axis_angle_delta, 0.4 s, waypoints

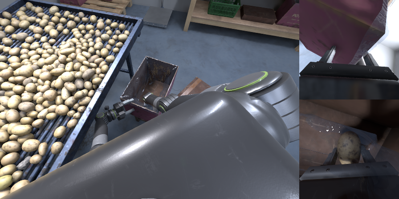R 436 -219 377, -2 -7 -100, -85 52 -2, 65. L 448 -83 578, 12 -96 -27, 34 -21 92, 78. Camera 106 -29 1304, 40 -22 -89, -48 -88 0

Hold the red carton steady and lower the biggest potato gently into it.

right position: -0.4 0.0 -0.6; rotation: 0.97 -0.24 0.08 0.4; gripper: 9.1
left position: 0.0 -0.1 -0.3; rotation: 0.01 0.17 0.99 0.5; gripper: 7.5
